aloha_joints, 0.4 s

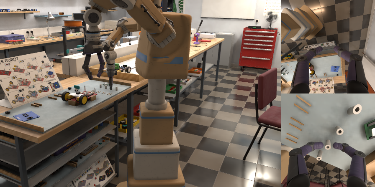R joints 87 61 -127 112 -53 -15 -134, 277 -397 20, 0 0 -100, 0 -100 0, 23, tips 0 -20 130, 0 20 131. L joints 139 46 -121 127 -75 29 37, 308 307 301, 0 0 -100, 63 78 0, 31, tips 0 24 146, 0 -23 147. Torso joints 609. Base. Camera 181 1412 588, -6 -95 -32, -100 6 2
[2.434, 0.809, -2.119, 2.223, -1.313, 0.513, 0.645, 0.24, 0.000, 0.024, 0.146, 0.000, -0.023, 0.147, 1.522, 1.072, -2.210, 1.948, -0.926, -0.261, -2.346, 0.18, 0.000, -0.020, 0.130, 0.000, 0.020, 0.131, 0.609, 0.000, 0.000, 0.000]

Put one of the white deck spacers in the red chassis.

[2.434, 0.809, -2.119, 2.222, -1.313, 0.513, 0.645, 0.25, 0.000, 0.024, 0.146, 0.000, -0.024, 0.147, 1.522, 1.074, -2.210, 1.949, -0.924, -0.263, -2.348, 0.09, 0.000, -0.013, 0.130, 0.000, 0.015, 0.131, 0.609, 0.000, 0.000, 0.000]
